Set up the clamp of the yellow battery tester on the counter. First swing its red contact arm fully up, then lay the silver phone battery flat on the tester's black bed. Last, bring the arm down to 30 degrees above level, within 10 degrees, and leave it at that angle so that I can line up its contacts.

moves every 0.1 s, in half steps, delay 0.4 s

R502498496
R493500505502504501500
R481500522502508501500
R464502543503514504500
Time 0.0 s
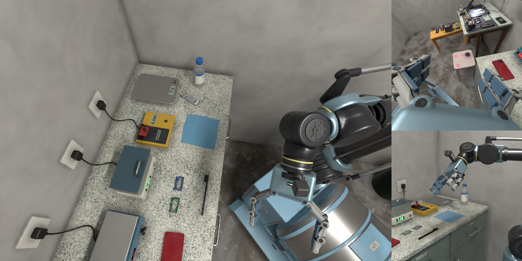C562 R553634255487556418415536538120

R449504560505520504500
R441506572506524505500
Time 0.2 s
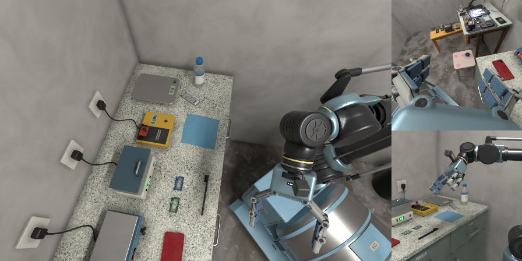C562 R553634256487556418415536539120

R436510578506526505500
R433512583505528507500
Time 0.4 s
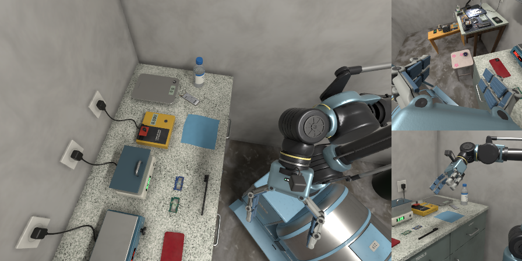C562 R549634260482556419417535543120

R433514585505528507500
R433518583506526505500
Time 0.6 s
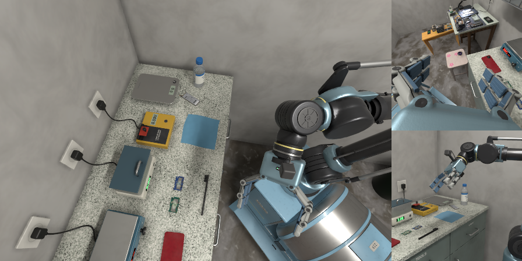C562 R543635268475557422420533550120

R433520583506526505500
R435522584508526506500
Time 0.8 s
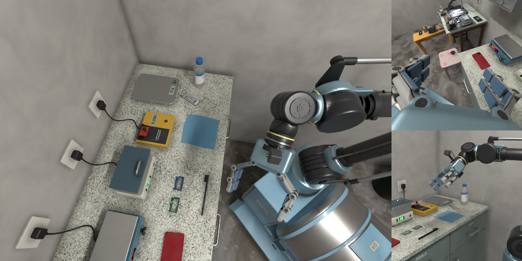C562 R536636277466558426424530558120

R435522584508526506500
R435524584506526505500
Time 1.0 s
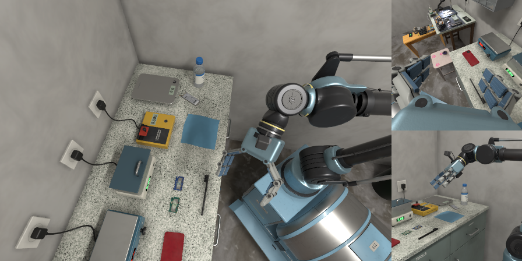C562 R529638286459558430429528565120

R435526584506528505500
R435528584508528506500
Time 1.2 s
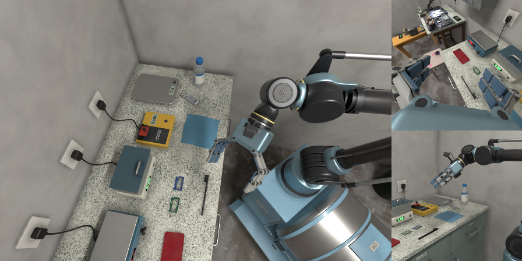C562 R522640295452559435435525572120

R436528582508528506480
R436530582506528505500
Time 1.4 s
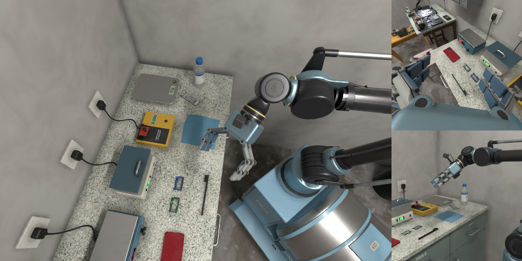C562 R515643304445559441441523577120

R436532582506528505500
R435534580507528508500
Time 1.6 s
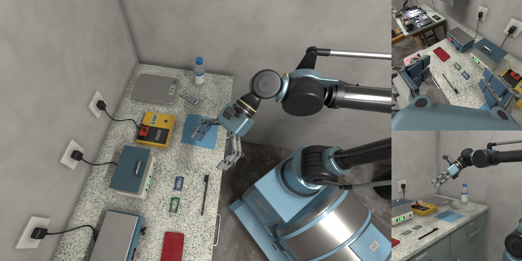C562 R508646314439559448448520583120

R435536580507530508500
R434540577508532506500
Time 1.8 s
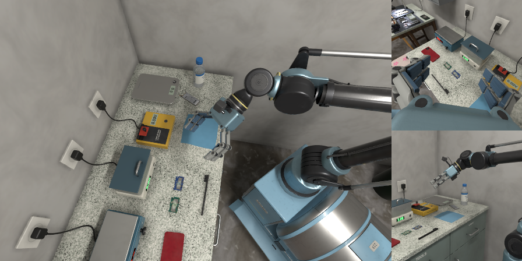C562 R501649322433559455456518588108

R433542574508534506500
R434542568507536508500
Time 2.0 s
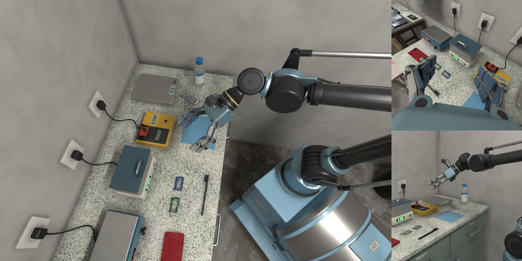C562 R494653331427558462464515592100

R437544561507536508500
R446540547508534506500
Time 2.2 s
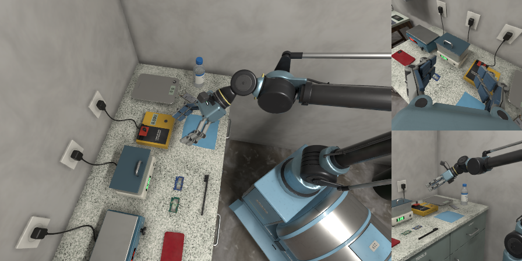C562 R487657340422557472474512596100

R457534530508530506500
R468526516506522505500
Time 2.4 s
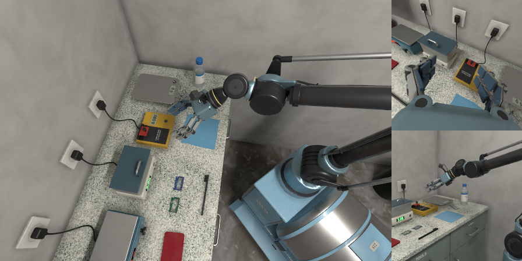C562 R480662348418555483486510599100

R477520507504512502500
R485512504
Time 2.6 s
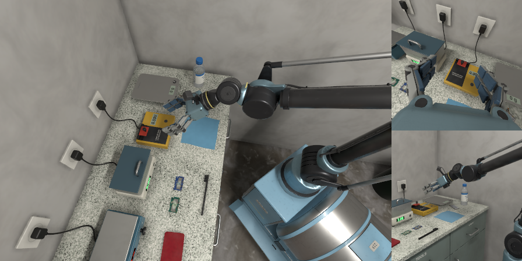C562 R473667353416553494498507600100

R494504499500502500500
hold
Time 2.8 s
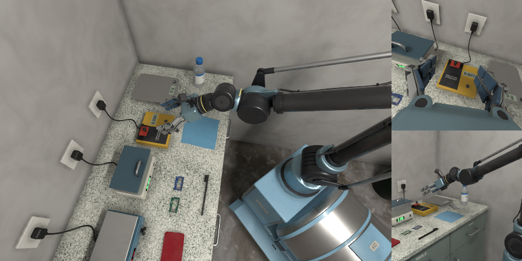C562 R470670355414551503506505600100

hold
hold
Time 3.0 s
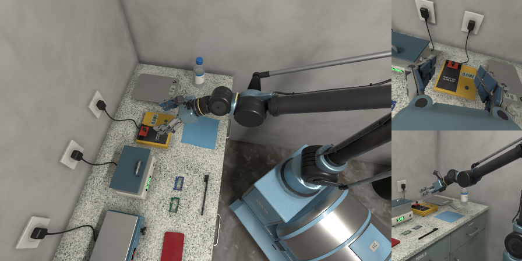C562 R468671356414552505508505600100

hold
R502496496
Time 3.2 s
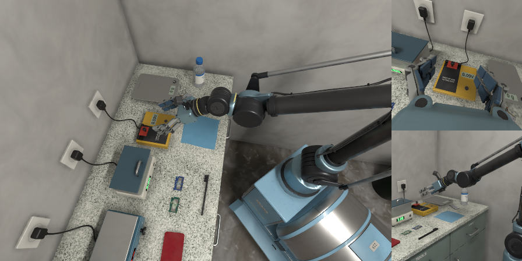C562 R468672356414551505509505600100

R503496495
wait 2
R497498496500500500460
R484508497500500500460
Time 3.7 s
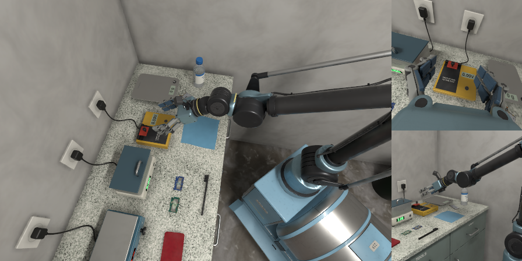C562 R468671356414551505508505600100

R467520495500500500460
R450532494500500500460
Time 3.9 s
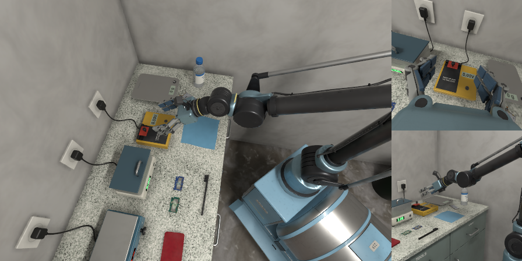C562 R468671356414551505508505600100

R440540491500500500470
R441542494
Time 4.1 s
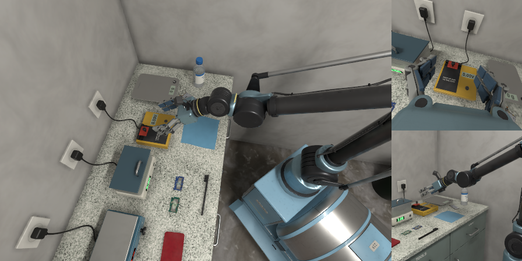C562 R467671356414551505508505600095

R449538495
R461530497
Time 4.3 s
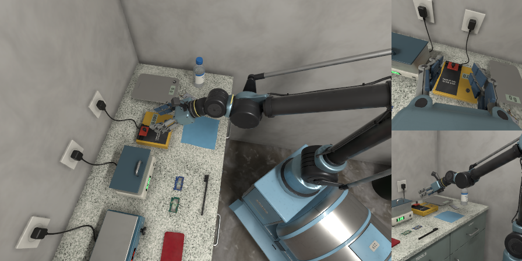C562 R463674355414551505508505600054

R472522498
R486512498
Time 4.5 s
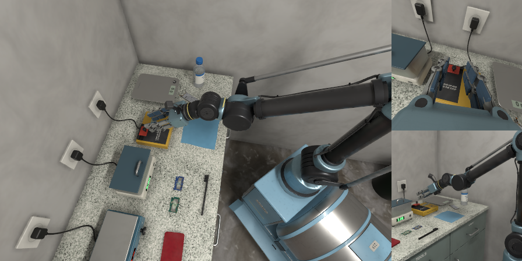C562 R456679355414551505508505600033

R495504497
hold
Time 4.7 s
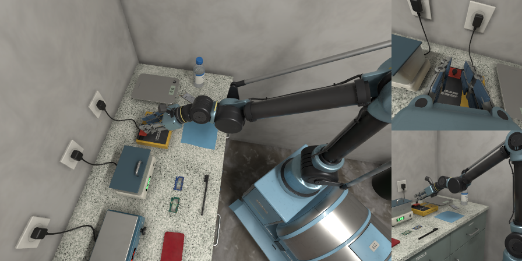C562 R451683355414551505508505600033

hold
R501498498500502500482
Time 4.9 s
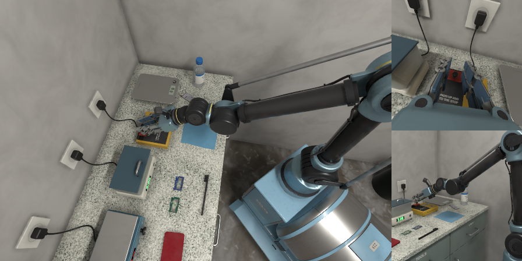C562 R448686355414551505508505600033

hold
hold
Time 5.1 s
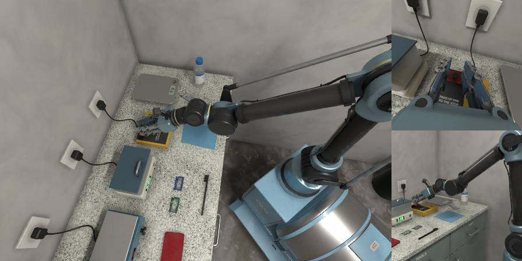C562 R448686355414551505508505600033

R501498498500500500497
R501496498501500498500
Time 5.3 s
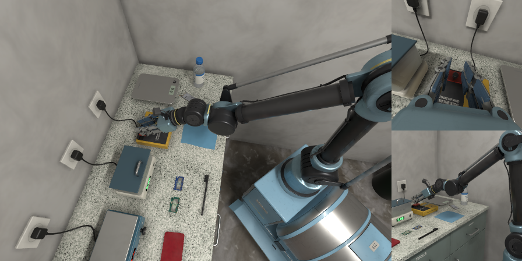C562 R448686355414551505508505600032

R496494500500500496500
R488490501499500493496
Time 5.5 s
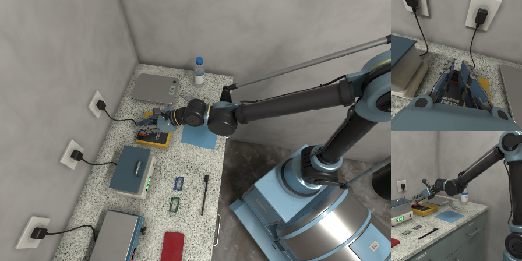C562 R448686355414551505509505599016

R479488501499500488508
R474490503500500487500
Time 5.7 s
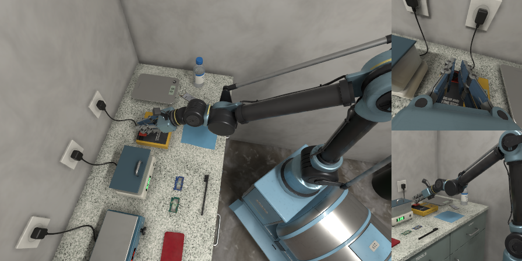C562 R448686355414552505509505599016

R471496504498500486500
R472502502498500486500
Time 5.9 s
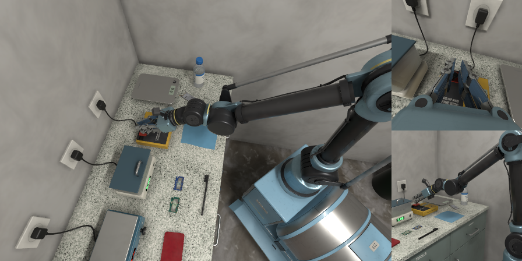C562 R447686355416553505509505599016

R477506502499500488500
R481506502498500490500
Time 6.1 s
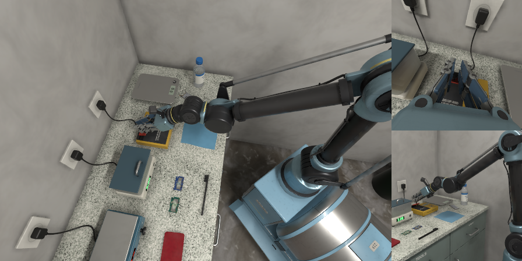C562 R445684355418558505509505599016

R488504501
R494502499501500498500
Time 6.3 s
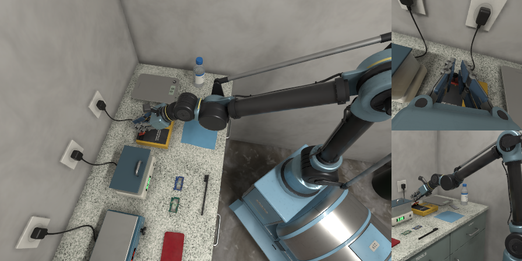C562 R442684356422562504510506599016

hold
hold
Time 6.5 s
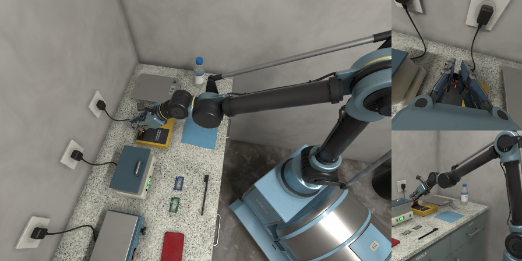C562 R439685356424565504510506599016

R498498499502500501524
hold
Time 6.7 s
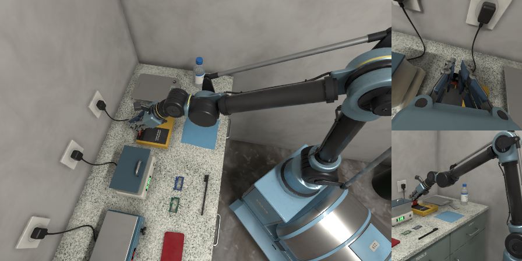C562 R438686356426567503510507599016

hold
hold
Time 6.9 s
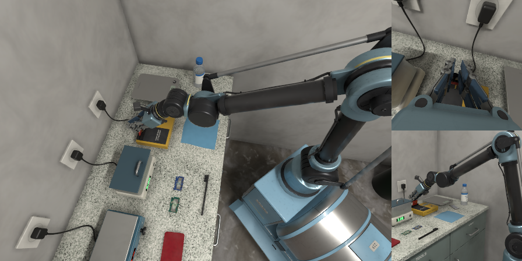C562 R438686356426567503510506599016

hold
hold
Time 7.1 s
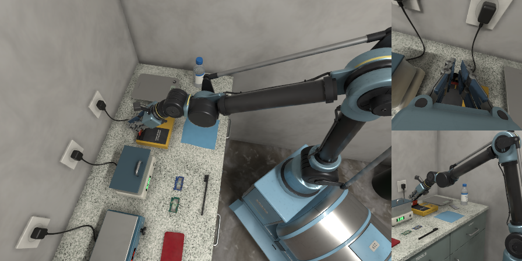C562 R438686356426567504510506599023

R510490498500500500520
R523478498
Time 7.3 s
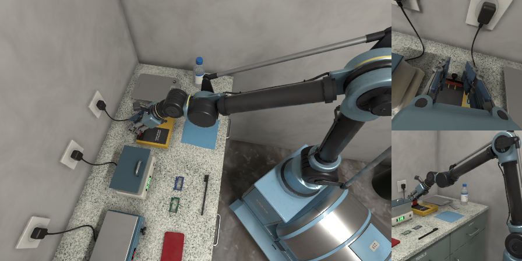C562 R438686357426567504510505599040

R544470501501502503500
R565470509503504504500
R584476520503506504500
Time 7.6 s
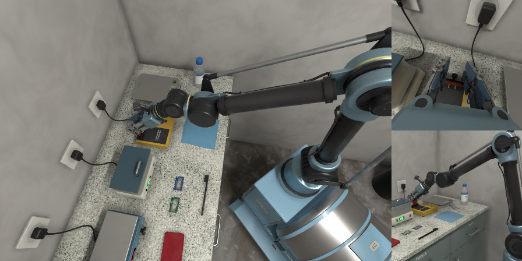C562 R438685356426567504510506599041

R593484529503508504500
R594490536502510505500
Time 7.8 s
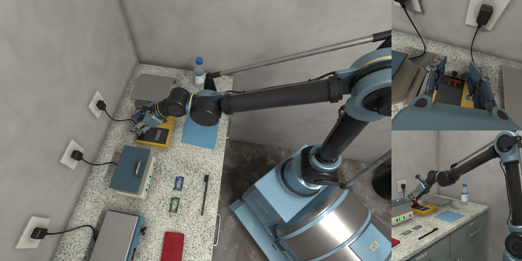C562 R442682357425566504510505599060

R592496544502512505500
R589500551503512504500
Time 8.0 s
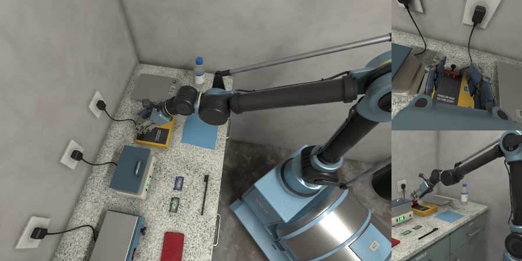C562 R451680359424565506512505599060

R586502557505514503500
R582506564505516504500
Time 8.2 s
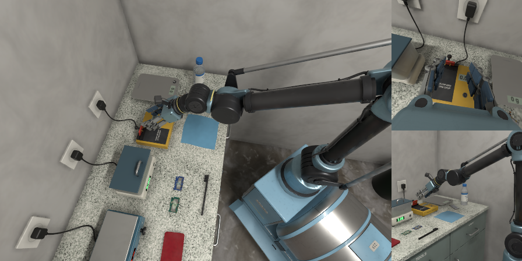C562 R461679363423564509516504599060

R578508568503518504500
R572512572503518504500
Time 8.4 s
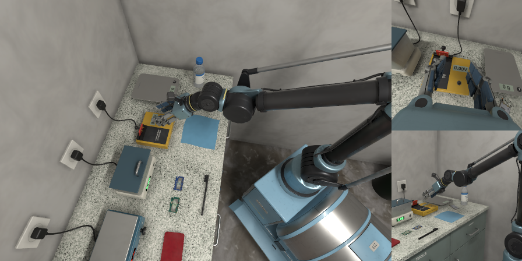C562 R470679368423562513520504598060

R568514575505518503500
R562518579505518503500
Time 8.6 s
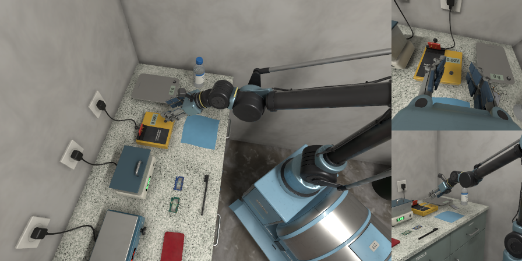C562 R479680375423561518525503597060

R557524580505520503500
R548528576504518502500
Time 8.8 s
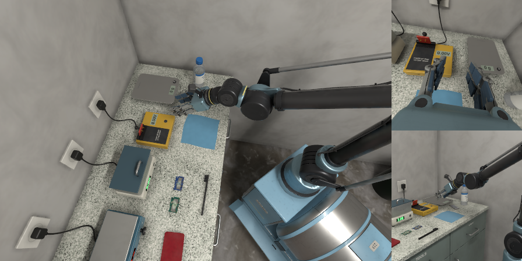C562 R487681383423559523531503595060

R538528565504514502500
R526526548504510502500
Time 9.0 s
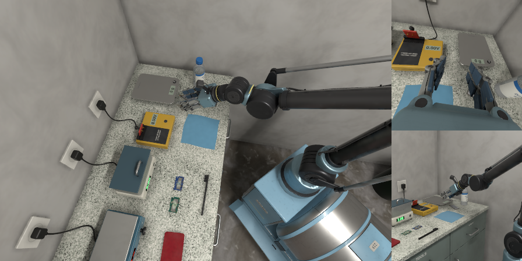C562 R494683391424558529536502593060

R516524532504508502500
R510516516
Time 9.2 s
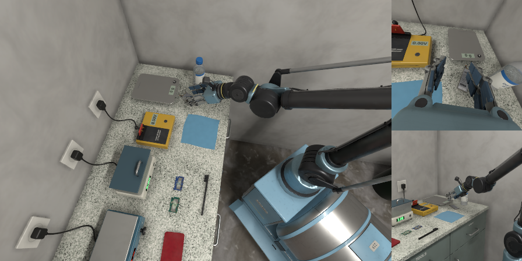C562 R499687399425557534542501591060

R504506506
hold
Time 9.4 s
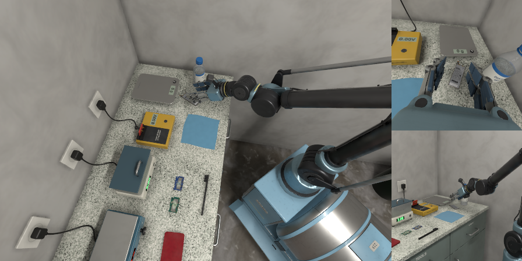C562 R502690405426555537545501589060

hold
hold
